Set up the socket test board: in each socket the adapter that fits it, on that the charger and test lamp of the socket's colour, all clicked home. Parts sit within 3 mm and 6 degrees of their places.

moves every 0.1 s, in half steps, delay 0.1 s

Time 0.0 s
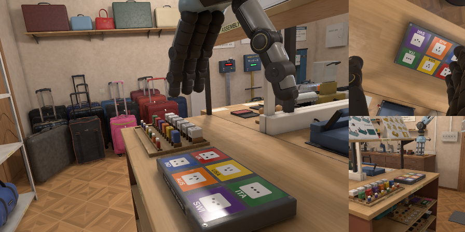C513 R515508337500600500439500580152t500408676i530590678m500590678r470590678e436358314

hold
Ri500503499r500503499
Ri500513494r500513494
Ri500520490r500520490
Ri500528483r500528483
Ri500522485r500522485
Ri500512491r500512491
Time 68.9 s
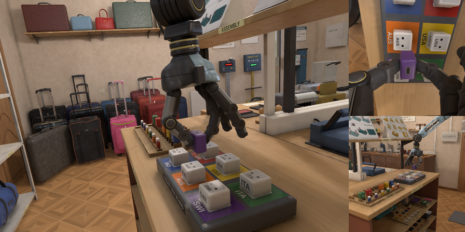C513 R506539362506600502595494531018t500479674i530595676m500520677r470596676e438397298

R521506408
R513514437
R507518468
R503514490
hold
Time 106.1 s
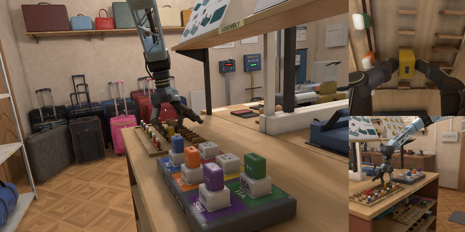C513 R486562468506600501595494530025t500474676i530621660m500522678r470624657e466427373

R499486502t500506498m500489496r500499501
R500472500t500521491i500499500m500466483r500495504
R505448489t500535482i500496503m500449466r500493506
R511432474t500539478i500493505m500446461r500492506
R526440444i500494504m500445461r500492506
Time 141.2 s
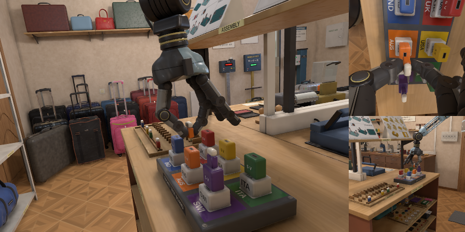C513 R501535373510600503595490531005t500484674i530600675m500512677r470602674e439395300

hold
hold
hold
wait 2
R499500502
hold
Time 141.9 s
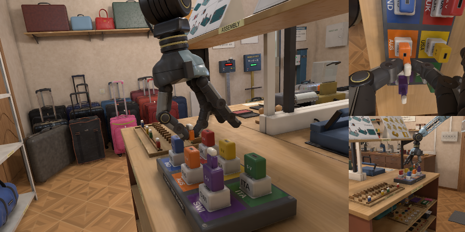C513 R501536373510599503595490530005t500484674i530600675m500512677r470602674e439396300

hold
hold
R501504498
R501508498
R500514500
R500518500t500535479m500446458r500506496
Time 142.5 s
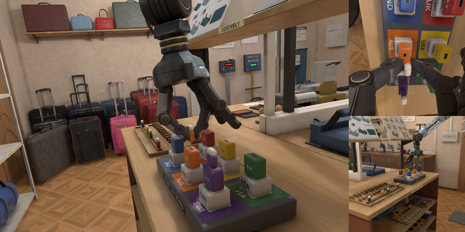C513 R502537373510599502595490530005t500484674i530600675m500512677r470602674e439396300

R498520499
R500520500
R499518502
R500522500
R500526500
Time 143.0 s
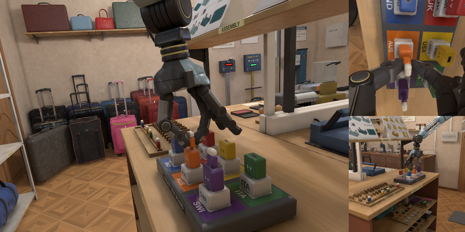C513 R501541373510599502595490531005t500484674i530600675m500513677r470603673e440399301

R500530500t500535479m500446460
R500524500
hold
R500514500
R500506500
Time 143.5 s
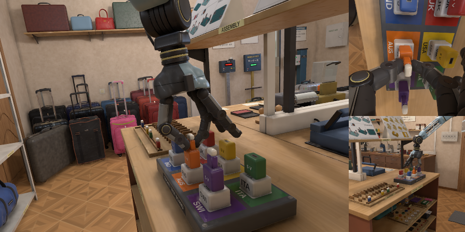C513 R501542373510599503595489530005t500485674i530600675m500513677r470603673e440400301

R500502500e499510497
R500502500e499510497
R500502500e500502500
hold
hold
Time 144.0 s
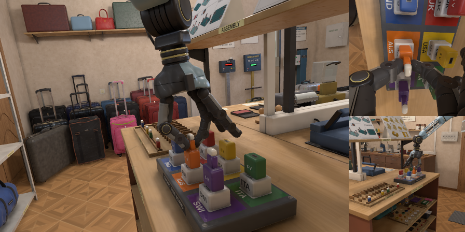C513 R501542373510599503595490530005t500484674i530600675m500513677r470603673e440400300

hold
Rt500519491m500469484r500503499
Rt500500499m500499500r500501500
R500492500t500499500m500500501
R498480504m500501500
R493460519t500500499
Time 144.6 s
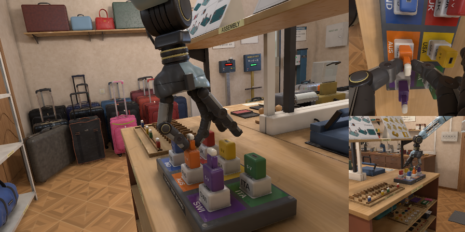C513 R501542373510599502595490530009t500482674i530600675m500515678r470604673e440400300

R486450538t500499500i500502499m500500499r500502499
R475468568t500495500i500504497m500505499r500505497e515482523
R468494591t500490501i500513492m500511500r500509494e532508543
R464512603t500489501i500518488m500511500r500515489
R465514606t500493501i500515489m500508501r500511492
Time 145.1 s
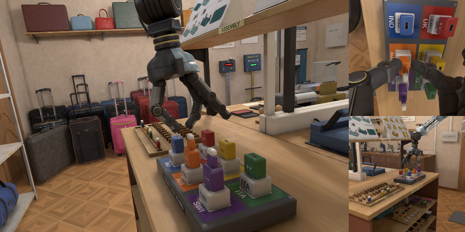C513 R496534388510599502595490530022t500476675i530608670m500521677r470608670e445395309

R462514604i500510492r500507495e540520563
R463512602t500499501i500507494r500510492e536526558
R464514603502500501500i500506495r500508493e536530563
R464512603r500505496e537524574
R464514605r500505496e535522573
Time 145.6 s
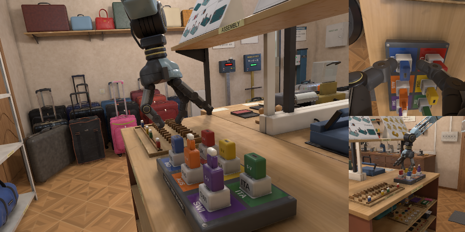C513 R487538415509600503595490530032t500471676i530623658m500527678r470621661e455401326

R464514605e532530579
R464512603e530528580
R463514602e526530578
R464510603e524526586
R463514602e521530584
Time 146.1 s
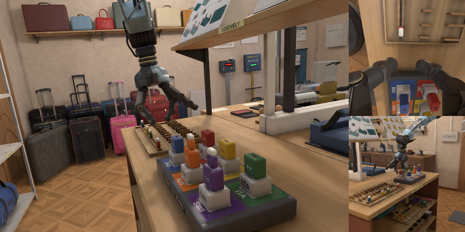C513 R479541439509600503595490530032t500471676i530624657m500527678r470623659e462407343

R464512605e518528589
R463514602
R463512602501500498500
R463512602e506532592
R464512603e501538592
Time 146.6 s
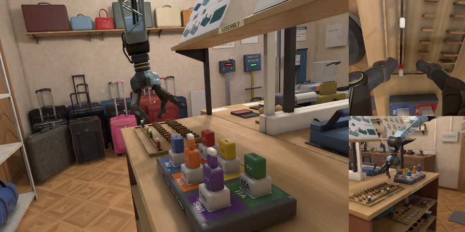C513 R469545466510600503595490530032t500471676i530624657m500527678r470623659e466414367

R464514603e497534590
R464514603e494528593
R463514602e489528598
R463512602e485526598
R463512602e480528598
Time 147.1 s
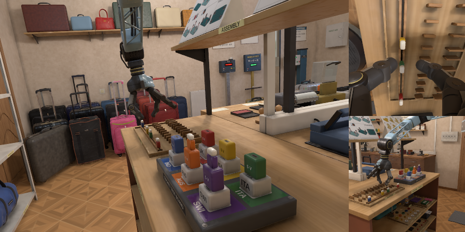C513 R460548493510599502595490530032t500471676i530624657m500527678r470623659e465422392

R463512602e477528591
R465512601e473524589
R466514595e470528588
R471518581
R480520555
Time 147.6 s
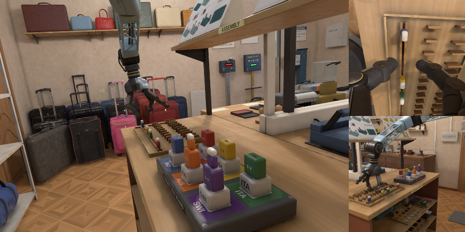C513 R451552519510600502595490530032t500471676i530624657m500527678r470623659e459429417

R490518529
R498512508
hold
hold
hold
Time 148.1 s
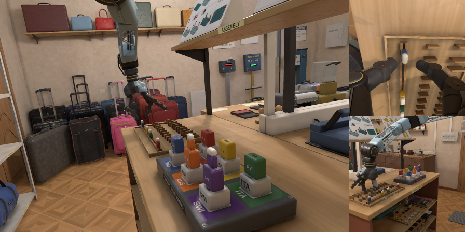C513 R448556527510599503595489530032t500471676i530624657m500527678r470623659e455433424

hold
R500510500t500502500m500498500
R498524499t500505500m500495500
R498536499t500505500
R498540499t500505500m500495500
R501536498t500505500m500495500
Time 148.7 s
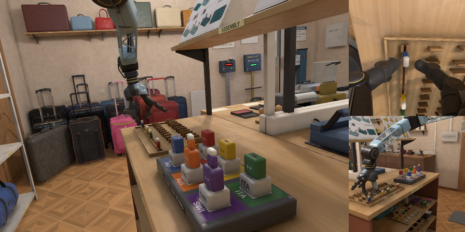C513 R448560527510599503595490530026t500474676i530624657m500523678r470623659e455435425

R500526500t500505500m500495500
R500514500t500505500m500495500
Rt500505500m500495500
Rt500505500m500495500
R500496500t500505500m500495500
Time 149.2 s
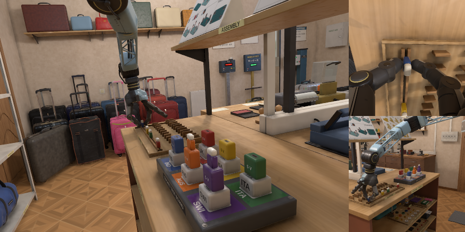C513 R448566527510599503595490530012t500481676i530624657m500516678r470623659e453439426

R500486500t500507497i500499501m500488495r500501499
R502472496t500521489i500495504m500466481r500498501e508486488
R508452479t500534479i500493506m500449463r500495504e518474473
R514440458t500537476i500492506m500446458r500492506e528456453
R527448428t500537477i500492506r500494505e535456426
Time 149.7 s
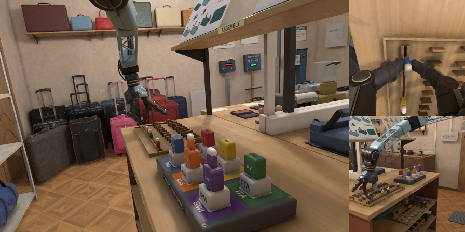C513 R449559525510599503595489530006t500485675i530619662m500514677r470616664e457433421

R535466403t500536478i500492506r500496503e537464404
R539480390i500492505r500498501e533470398
R539482390i500492505r500498501e528468400
R538480392i500492505r500498501e522468402
R538482392i500492505r500495503e517472399
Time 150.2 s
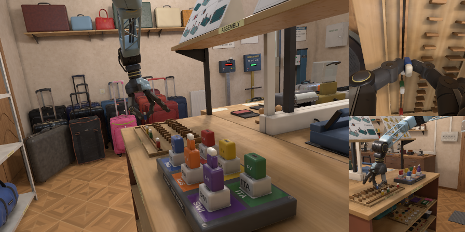C513 R458551499511599504595489530005t500485674i530607670m500514677r470608670e465424395

R540480393i500492505r500495503e512468399
R540482393e508466399
R540480393m500445458r500496502e503468401
R538480392e498466401
R538480392e494464401
